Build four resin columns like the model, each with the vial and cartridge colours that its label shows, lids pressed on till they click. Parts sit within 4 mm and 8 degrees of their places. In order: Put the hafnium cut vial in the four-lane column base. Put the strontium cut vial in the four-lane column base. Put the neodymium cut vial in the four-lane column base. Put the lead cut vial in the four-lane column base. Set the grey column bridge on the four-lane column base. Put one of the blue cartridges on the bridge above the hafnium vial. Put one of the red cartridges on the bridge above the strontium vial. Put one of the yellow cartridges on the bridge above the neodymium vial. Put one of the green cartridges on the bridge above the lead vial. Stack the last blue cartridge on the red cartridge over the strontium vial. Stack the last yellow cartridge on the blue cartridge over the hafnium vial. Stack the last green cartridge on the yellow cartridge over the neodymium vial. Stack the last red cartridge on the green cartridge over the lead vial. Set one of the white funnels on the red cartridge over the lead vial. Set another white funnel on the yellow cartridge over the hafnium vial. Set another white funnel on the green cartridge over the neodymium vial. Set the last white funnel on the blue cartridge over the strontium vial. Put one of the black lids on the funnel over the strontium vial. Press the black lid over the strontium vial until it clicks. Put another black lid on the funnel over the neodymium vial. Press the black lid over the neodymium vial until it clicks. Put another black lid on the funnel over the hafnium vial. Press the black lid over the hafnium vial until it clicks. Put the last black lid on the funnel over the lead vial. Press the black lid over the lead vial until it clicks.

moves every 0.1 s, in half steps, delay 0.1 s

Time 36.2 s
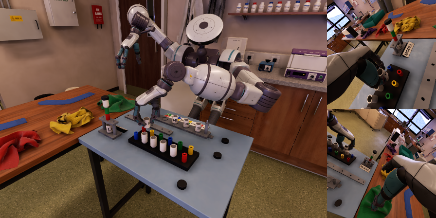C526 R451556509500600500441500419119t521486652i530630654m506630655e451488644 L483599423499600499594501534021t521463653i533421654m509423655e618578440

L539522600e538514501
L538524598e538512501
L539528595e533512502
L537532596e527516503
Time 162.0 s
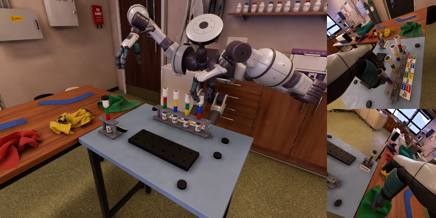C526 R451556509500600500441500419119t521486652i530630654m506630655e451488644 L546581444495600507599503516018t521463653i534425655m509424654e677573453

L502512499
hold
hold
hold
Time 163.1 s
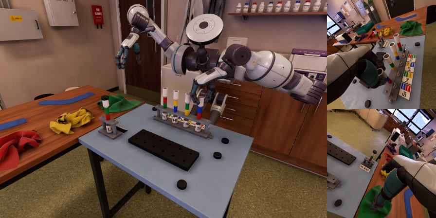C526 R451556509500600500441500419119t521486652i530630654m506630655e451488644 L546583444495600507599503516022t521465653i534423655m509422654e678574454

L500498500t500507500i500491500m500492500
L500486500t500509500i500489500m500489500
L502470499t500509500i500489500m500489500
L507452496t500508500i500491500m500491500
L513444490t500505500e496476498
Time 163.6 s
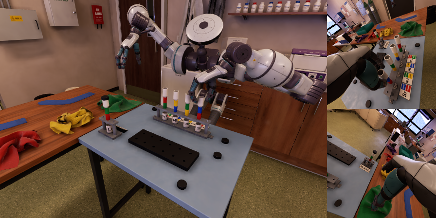C526 R451556509500600500441500419119t521486652i530630654m506630655e451488644 L546580444495600507599503516042t521474653i534412655m509411654e677573453

L530452480497500499500
L549472469496500498500t501500500
L565510461496500498500
L570542453496500498500
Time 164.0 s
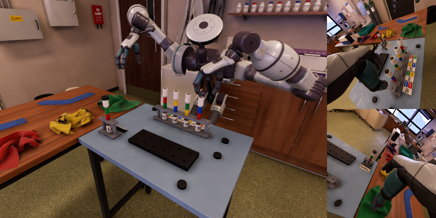C526 R451556509500600500441500419119t521486652i530630654m506630655e451488644 L553570440496600505599503516052t521478653i534406655m509406654e679570455

L565566456496500498500
L557578463498500497500
L548586470498500497500
L541590474496500498500
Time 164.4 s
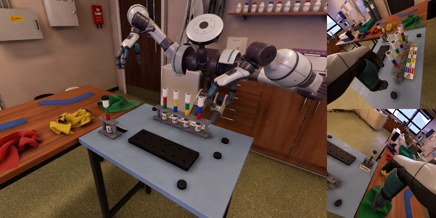C526 R451556509500600500441500419119t521486652i530630654m506630655e451488644 L568585429498600503599502516052t522478653i534406655m509406654e695573465

L534592478
L527592482
L519590489499500498500
L512584493
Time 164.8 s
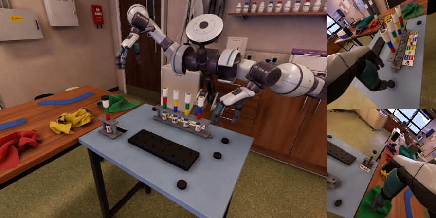C526 R451556509500600500441500419119t521486652i530630654m506630655e451488644 L574603425499600501599501516052t522478653i534406655m509406654e701574470

L507568496
L503554498
L500530500
L500508500
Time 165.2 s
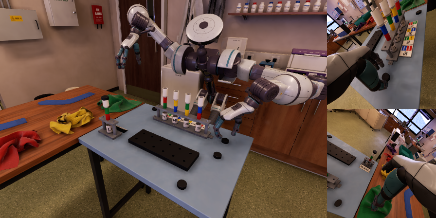C526 R451556509500600500441500419119t521486652i530630654m506630655e451488644 L576618424500600501599500516052t522478653i534406655m509406654e704576473

hold
hold
hold
L500518500497498499500t500496500i500504500m500503500
L501534497t500495500i500506500m500505500e504496502
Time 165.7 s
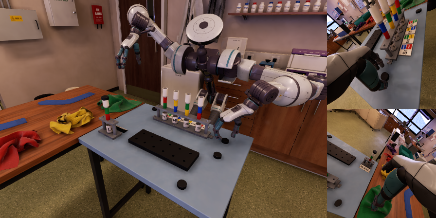C526 R451556509500600500441500419119t521486652i530630654m506630655e451488644 L576620424500600500599500516051t522478653i534406655m509406654e704576473

L501530497t500495500i500506500
L500514500t500496500i500506500m500505500
L501508502t500496500i500506500m500504500
Lt500496500i500506500m500504500
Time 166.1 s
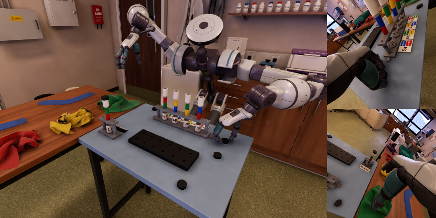C526 R451556509500600500441500419119t521486652i530630654m506630655e451488644 L576625424500600500599500517039t522473653i534414655m509412654e705575473

Lt500495500i500506500m500504500
Lt500495500i500506500m500504501
L499504498t500494500i500506500m500504501
Lt500494500i500507500m500505500
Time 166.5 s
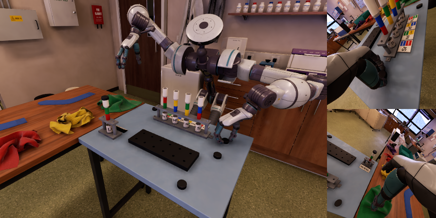C526 R451556509500600500441500419119t521486652i530630654m506630655e451488644 L576625424500600500599500517030t521469654i534420655m509417655e705575473

Lt500499499i499501499m500506499
Lt500495499i499504499m500502499
L503502501t501490498i499506498m500503499
L500486500t501485497i499509498m499505498
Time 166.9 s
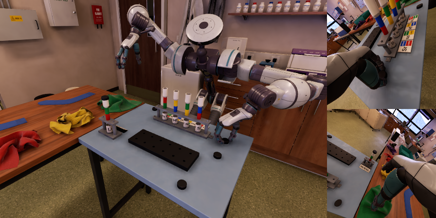C526 R451556509500600500441500419119t521486652i530630654m506630655e451488644 L576625424500600500599500517027t521469654i534422655m509420655e705576473

L498466501t502484496m499506497
L495442503
L492426507
L484410509i498509497m500506498
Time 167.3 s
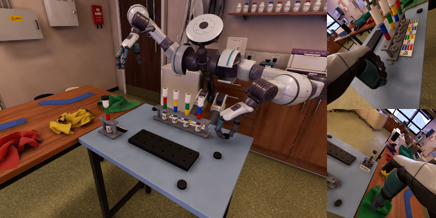C526 R451556509500600500441500419119t521486652i530630654m506630655e451488644 L576616424500600500599500517025t521467653i534422655m509420654e704575473

L477402513
L471400519e467490471
L466402522
L461404525
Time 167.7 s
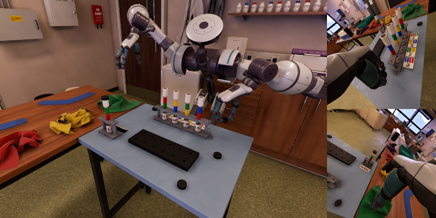C526 R451556509500600500441500419119t521486652i530630654m506630655e451488644 L571594428500600499599500517025t521467653i534423655m509420654e699574468

L456408528
L449412532
L445416534e434476457
L443424537
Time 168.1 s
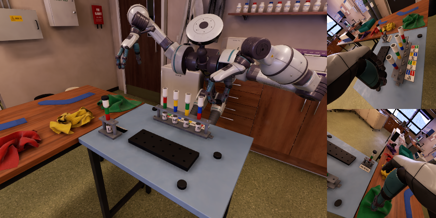C526 R451556509500600500441500419119t521486652i530630654m506630655e451488644 L561575434500600500599500517025t521467653i534423655m509420654e687572459

L441434538
L444458535
L452480530
L471500519
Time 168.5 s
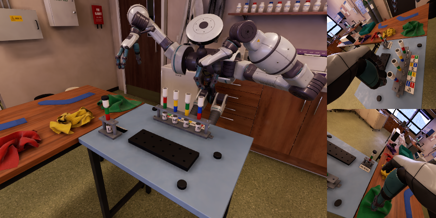C526 R451556509500600500441500419119t521486652i530630654m506630655e451488644 L548563442500600500599500517025t521467653i534423655m509420654e672567451

L489512509
L498512501
hold
hold
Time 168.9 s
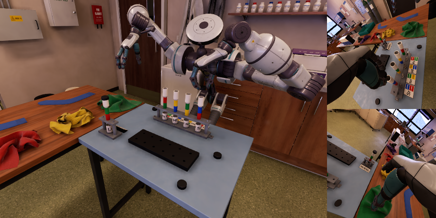C526 R451556509500600500441500419119t521486652i530630654m506630655e451488644 L546564444500600500599500517025t521467653i534423655m509420654e669567449

hold
hold
hold
L501522502
L502542503503500501500
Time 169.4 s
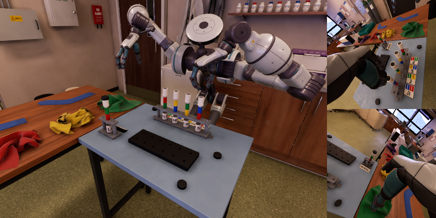C526 R451556509500600500441500419119t521486652i530630654m506630655e451488644 L546564444500600500599500517025t521467653i534423655m509420654e669567449

L502544503
L500534500e513506506
L500526500
L500520500
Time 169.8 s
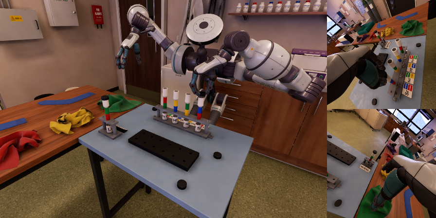C526 R451556509500600500441500419119t521486652i530630654m506630655e451488644 L546573444500600501599500517025t521467653i534423655m509420654e672570451

L500516500
L500514500
L500508500
hold
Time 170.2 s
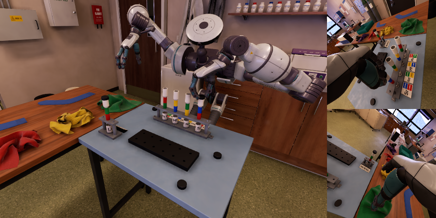C526 R451556509500600500441500419119t521486652i530630654m506630655e451488644 L546576444500600501599500517025t521467653i534423655m509420654e674571452

hold
L500502500t501492499i499505499m500503499
L500500500t500499500i500500501m500501500
Lt500501500i500499500m500499500
hold
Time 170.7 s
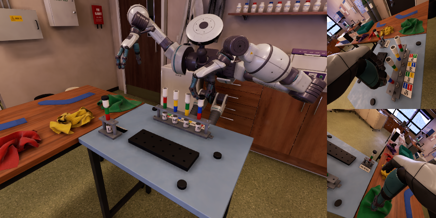C526 R451556509500600500441500419119t521486652i530630654m506630655e451488644 L546576444500600501599500517027t521468654i534422656m509420655e674571452

Lt500500499i500499499m500499499
Lt500501500i500499500m500498500
Lt500505500i500495500m500494500
L500498500t501508500i499487499m500491500
L500488500t501509500i499486499m500490500
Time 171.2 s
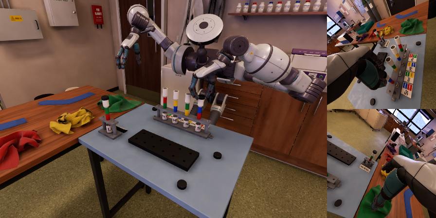C526 R451556509500600500441500419119t521486652i530630654m506630655e451488644 L546576444500600501599500517032t520471653i534419655m509416654e674571452

L500480500m500493500
L504474500t500502500
L510474501
L523480503
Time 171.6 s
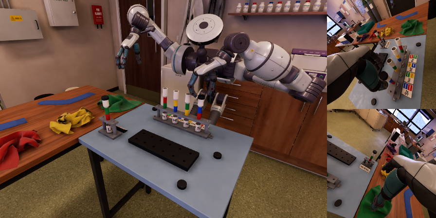C526 R451556509500600500441500419119t521486652i530630654m506630655e451488644 L546572444499600501599500517053t521479653i533406654m509406654e673570451

L533492504
L537500504
L534508503
L520516502
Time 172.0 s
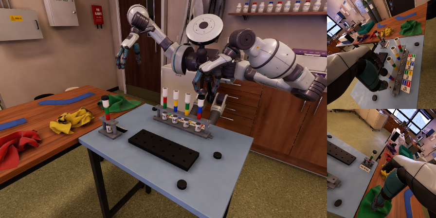C526 R451556509500600500441500419119t521486652i530630654m506630655e451488644 L552570445499600501599501517053t521479653i533405654m509406654e678569454

L505522501
L497524499
L499524498
L501530497m500498501e507502505
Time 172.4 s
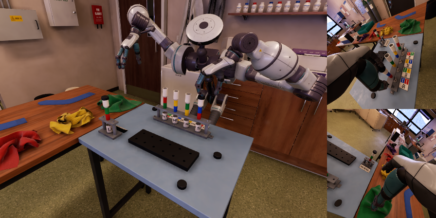C526 R451556509500600500441500419119t521486652i530630654m506630655e451488644 L554573446499600501599501517052t521479653i533406654m509407653e682571456

L500538496i501499501e507500505
Lm501497502e501502502
Lm501496503
Li501498502
